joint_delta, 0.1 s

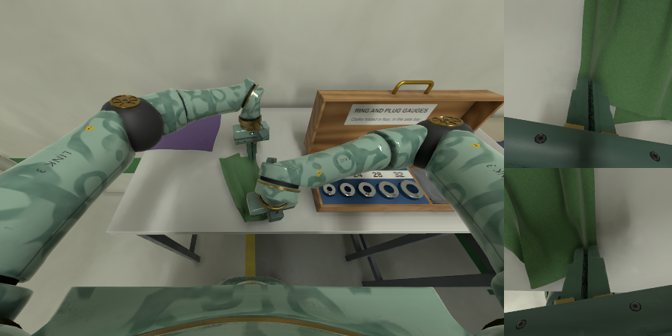R joints 84 22 -101 126 -149 102 63, 327 -42 15, 12 3 -99, 22 -97 0, 3. L joints 90 -1 -102 49 -107 99 -150, 532 0 15, -22 -4 -97, -21 98 1, 2. Torso joints 315. Base. Head 0 54. Camera 147 0 481, 58 0 -81, 0 -100 0

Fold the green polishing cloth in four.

R502498502500503502500501 L502505500509500501504501 B500500500 E500500
